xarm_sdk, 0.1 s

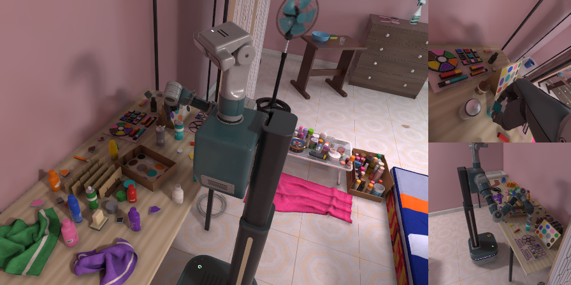R 448 -391 159, 0 1 -100, 47 -88 0, 10, tips 15 29 124, 15 64 125, 7 45 65, -10 43 57, -22 41 52. Base. Camera -129 721 988, 23 -76 -61, -93 -35 9
arm.set_servo_cartesian([448.5, -390.6, 159.0, -179.7, -0.2, 27.8])
arm.set_gripper_position(91)
arm.move_thumb(15.2, 29.3, 124.1)
arm.move_index(15.4, 64.4, 124.9)
arm.move_middle(6.9, 44.8, 65.1)
arm.move_ring(-9.8, 42.7, 57.0)
arm.move_little(-21.7, 41.3, 51.7)
base.move(0.0, 0.0, 0.0)

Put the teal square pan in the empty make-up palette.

arm.set_servo_cartesian([426.1, -445.6, 156.2, -179.7, -0.2, 22.8])
arm.set_gripper_position(0)
arm.move_thumb(15.2, 34.7, 122.3)
arm.move_index(16.1, 58.8, 123.4)
arm.move_middle(6.9, 44.9, 65.0)
arm.move_ring(-9.9, 42.9, 56.9)
arm.move_little(-21.4, 41.3, 51.6)
base.move(0.0, 0.1, 0.0)
